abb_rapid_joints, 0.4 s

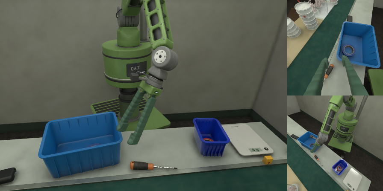R joints 11 57 85 135 -42 104, 698 -279 931, 0 -48 -88, -99 -14 8, 62. Torso joints 105. Camera 1222 -482 1407, -78 40 -48, 46 89 1
MoveAbsJ [11.3,56.6,84.7,135.2,-42.0,104.2], vmax, fine, tool0;
g_MoveTo 62.5;
Set_torso [104.7];

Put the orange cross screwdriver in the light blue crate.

MoveAbsJ [6.4,66.0,71.8,135.9,-54.4,119.8], vmax, fine, tool0;
